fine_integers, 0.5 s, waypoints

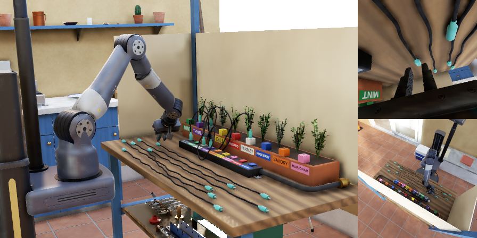R 518 304 46, 3 71 -71, -100 4 -1, 20. Base. Camera -290 -1505 505, 44 88 -19, 89 -45 -4
51813,30432,4644,-17229,17847,7069,2041,0,0,0

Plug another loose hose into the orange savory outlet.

51977,34033,1506,-17544,17664,7212,2041,3,2,0
